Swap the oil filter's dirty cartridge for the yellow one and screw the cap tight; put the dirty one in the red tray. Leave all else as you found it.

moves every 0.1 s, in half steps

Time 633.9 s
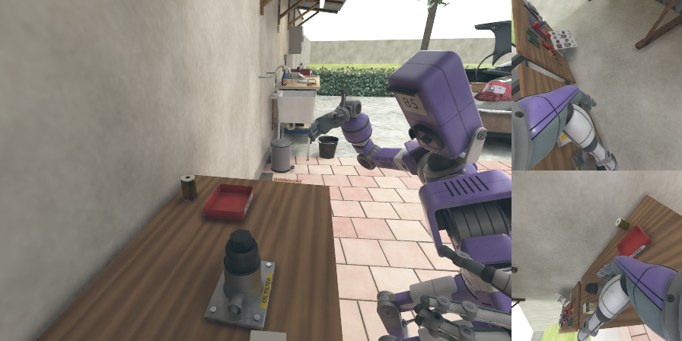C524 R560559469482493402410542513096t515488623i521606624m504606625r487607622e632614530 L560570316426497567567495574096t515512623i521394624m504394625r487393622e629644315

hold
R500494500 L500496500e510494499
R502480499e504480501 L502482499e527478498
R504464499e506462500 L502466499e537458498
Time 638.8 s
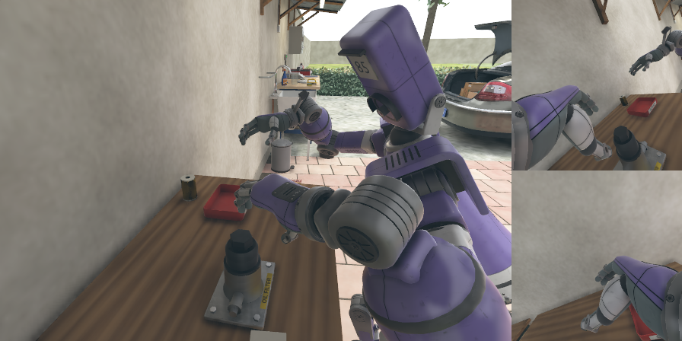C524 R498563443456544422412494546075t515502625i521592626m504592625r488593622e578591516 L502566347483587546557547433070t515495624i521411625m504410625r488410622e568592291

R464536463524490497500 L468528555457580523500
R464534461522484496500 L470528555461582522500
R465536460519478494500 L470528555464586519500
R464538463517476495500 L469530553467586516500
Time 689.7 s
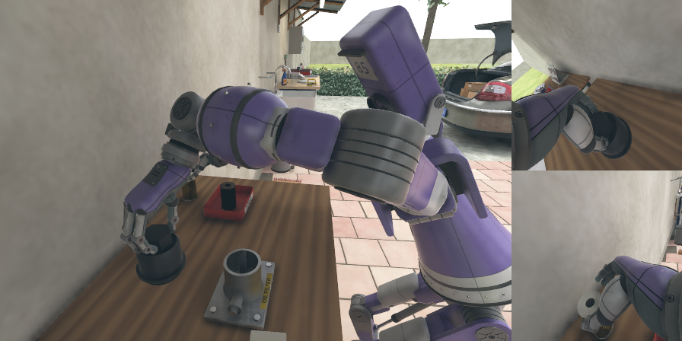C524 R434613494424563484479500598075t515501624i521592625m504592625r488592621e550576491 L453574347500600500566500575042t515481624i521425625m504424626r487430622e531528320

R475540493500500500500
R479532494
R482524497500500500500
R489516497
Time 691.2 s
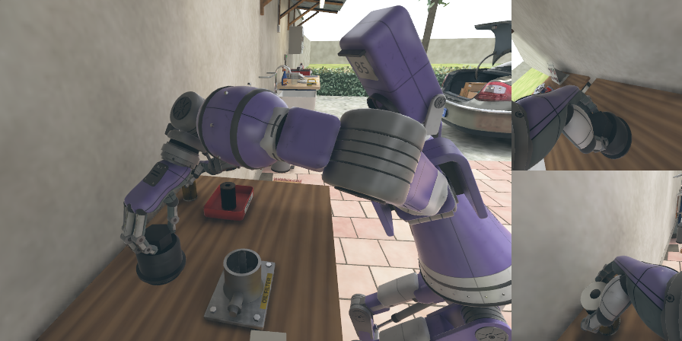C524 R430619493424563484479500598070t515504624i521589625m504589625r488589622e546580479 L453574347500600500566500575042t515481624i521425625m504424626r487430622e531528320

Rt500512500i500488500m500488500r500488500
Rt500511500i500488500m500488500r500488500
Rt500510500i500494500m500493500r500495500
Rt500498500i500495500m500501500r500495500
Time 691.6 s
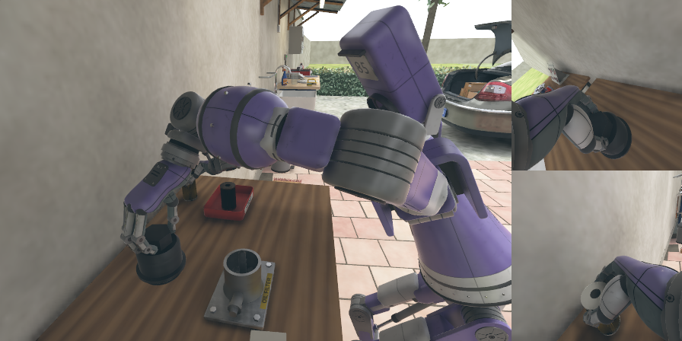C524 R430619493424563484479500598051t515512625i521577626m503579626r488577622e546580479 L453574347500600500566500575042t515481624i521425625m504424626r487430622e531528320

Rt500505499m501499499r500499500
Rt501519497i500491498m501495498r500498500
Rt502533493i500485497m501491498r500497499
Rt502534492i500483496m500490498r500495499
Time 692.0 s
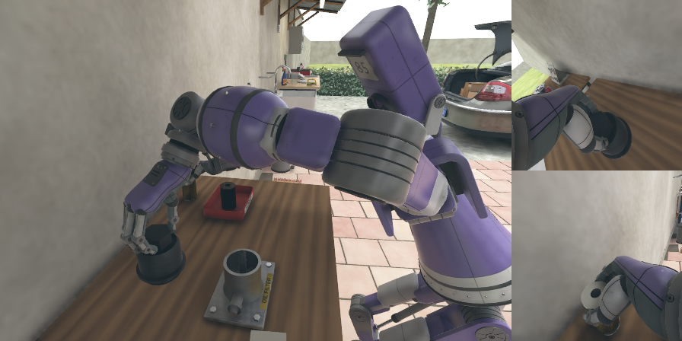C524 R430619493424563484479500598048t516514624i521575625m504578625r487577622e546580479 L453574347500600500566500575042t515481624i521425625m504424626r487430622e531528320

R500498500t501534492i499481496m500488498
R500492500m500487498
R504482493500496500500
R512468476500490500500t501533492i500482496m501489498
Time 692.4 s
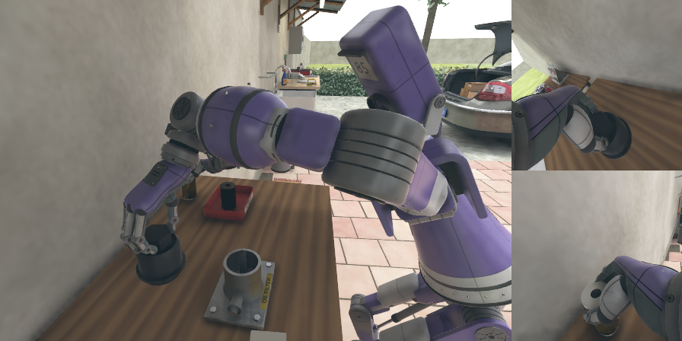C524 R430617492424563483477500597047t516514624i520575625m504577625r487576621e546579481 L453574347500600500566500575042t515481624i521425625m504424626r487430622e531528320

R523454458500484500500t500532492i500483496
R533436440500476500500t500530493
R536428431500472500500i500484497m500490498
R539422426499470498500t500529494i500485497
